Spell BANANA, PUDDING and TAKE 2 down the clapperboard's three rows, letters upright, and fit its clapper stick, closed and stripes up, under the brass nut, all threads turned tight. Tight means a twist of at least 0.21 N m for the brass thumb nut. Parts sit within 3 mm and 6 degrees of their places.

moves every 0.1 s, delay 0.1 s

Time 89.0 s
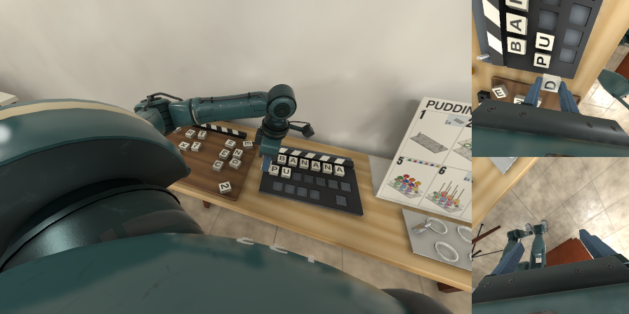C548 R606571227500600501571500430110e615539156 L531612343499600500472500404033e457570345 E545547

L548509499
L536513499500499499500
L521513499
L510511500
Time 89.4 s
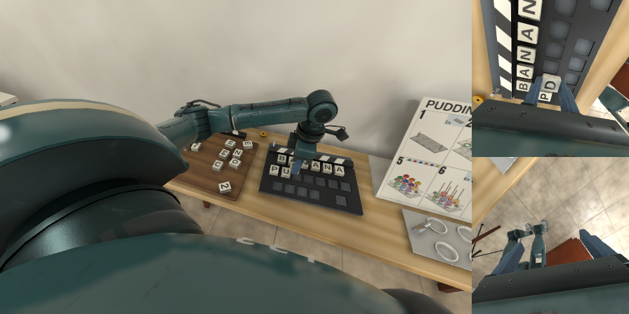C548 R606571228500600501571500430110e615539156 L552616342499600500474500403033e478574343 E545547

L503507500
L501504500
hold
hold
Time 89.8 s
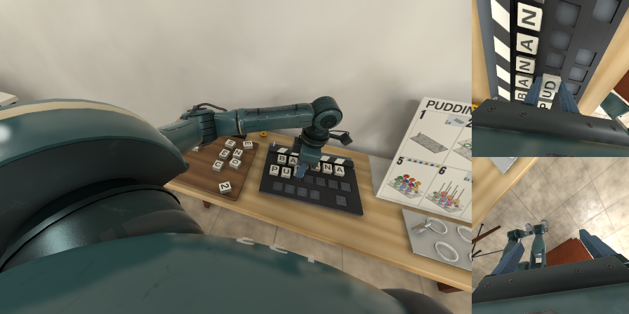C548 R606571228500600501571500430110e615539156 L555619342500600500475500403033e480575342 E545547

hold
L500502500
L500506499500499500500
L500509499
L500510500
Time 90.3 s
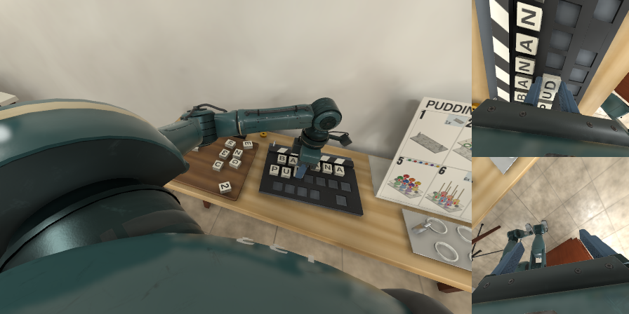C548 R606571227500600501571500430110e615539156 L555620342500600500475500403033e480575342 E545547

L500509500
L500508500
L500505500
hold
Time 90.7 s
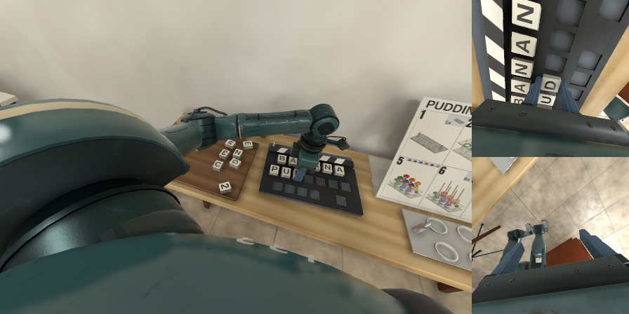C548 R606571227500600501571500430110e615539156 L555624342499600500475500403033e480577341 E545547

L500502500
hold
hold
L500500500
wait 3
L500500500500500500510
L500500500500500500509
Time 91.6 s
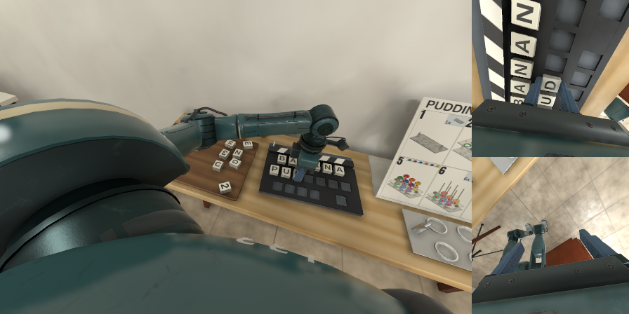C548 R606571227500600501571500430110e615539156 L555624342500600500475500403033e480577341 E545547

hold
hold
L500497500
L500490500
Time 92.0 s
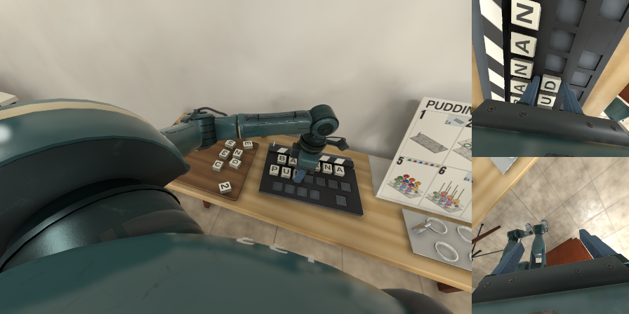C548 R606571227500600501571500430110e615539156 L555624342499600500475500403042e480577341 E545547

L498482500
L494476501500499500500
L484476502500497500500
L466483504500495500500e467486511
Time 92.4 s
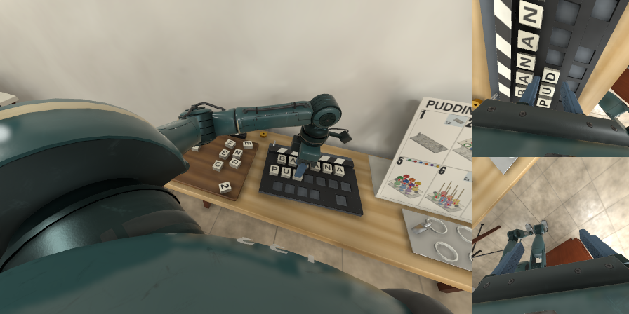C548 R606571228500600501571500430110e615539156 L553616342500600500476500403042e479574343 E545547

L450492505500493500500e450486510
L441497506500491500500e441488505
L438500506499490500500e437487499
L436500506499490501500
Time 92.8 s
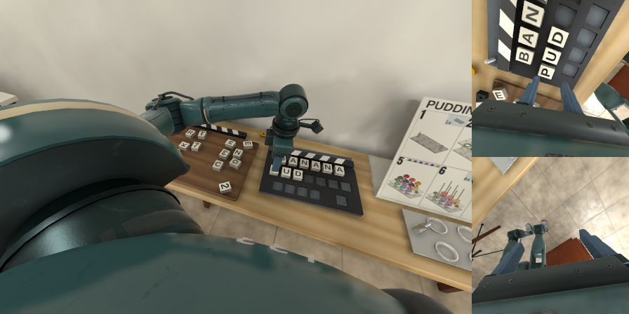C548 R606570227500600501571500430110e615539156 L531612345500600501487501401042e460569346 E545547

L436500506499491501500
L436500506499491500500
L437500506499490500500
L436500507500490501500
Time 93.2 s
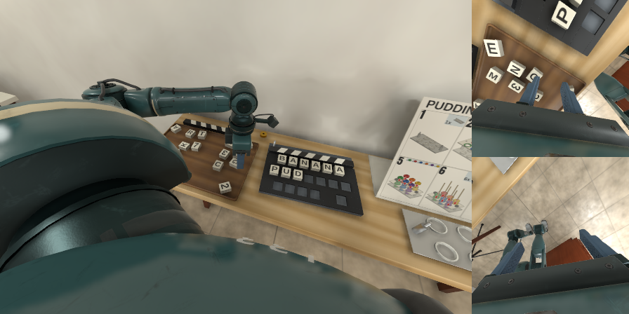C548 R606571227500600501571500430110e615539156 L504612348500600500502500400042e432559341 E545547

L437500507500490501500
L436500506499490500500
L437499506499490500500
L436499507500490500500
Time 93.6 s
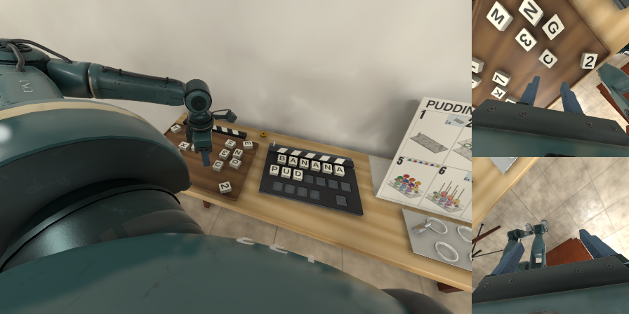C548 R606571227500600501571500430110e615539156 L477613350500600500516500401042e411536329 E545547

L438501507500490500500
L440503507500490500500
L446506506500491500500
L456511505500493500500
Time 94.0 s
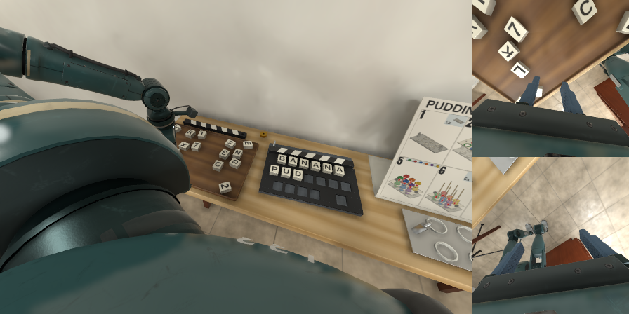C548 R606571228500600501571500430110e615539156 L450613354500600500530500405042e404516314 E545547

L469514503500496500500
L482513502500498501500
L492510501
L498506500
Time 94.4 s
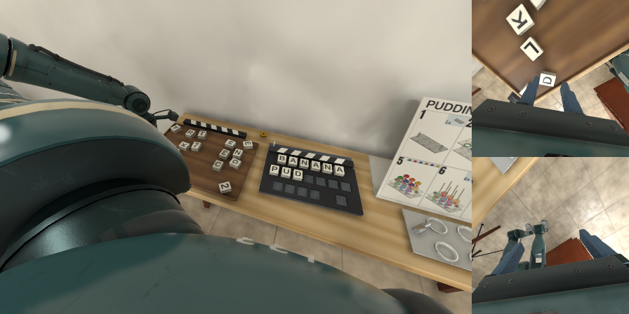C548 R606570228500600501571500430110e615539156 L438619355500600500535500406042e403513311 E545547

L500503500
L500501500
hold
hold
L497504501500499500500
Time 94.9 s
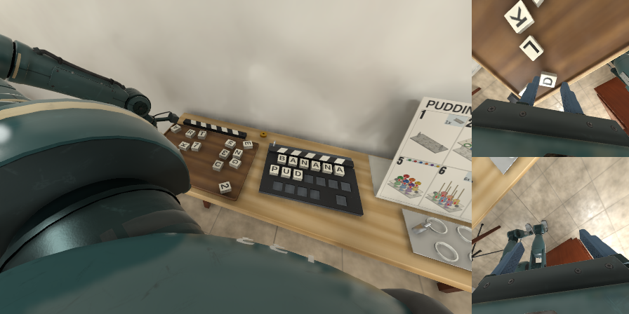C548 R606571227500600501571500430110e615539156 L438620355499600500535500406042e403514311 E545547

L494508503
L496512502
L499514501
L500510500
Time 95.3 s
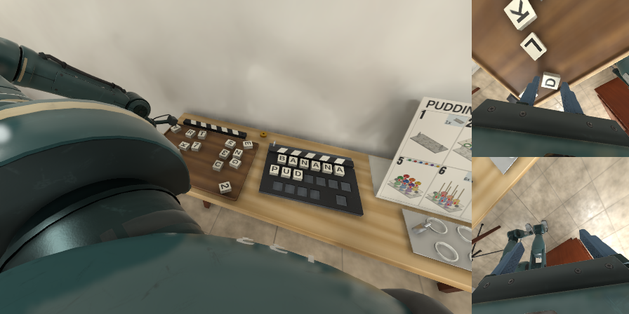C548 R606570227500600501571500430110e615539156 L437624356499600500536500407042e404515313 E545547

L500505500
L500502500
hold
hold
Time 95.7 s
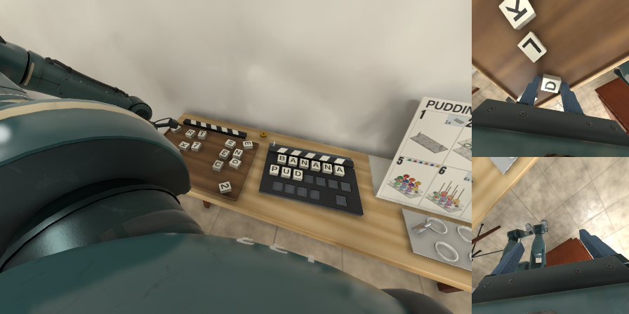C548 R606571227500600501571500430110e615539156 L437626356499600500536500407042e404517314 E545547

L500500500500500500486
hold
hold
hold
hold
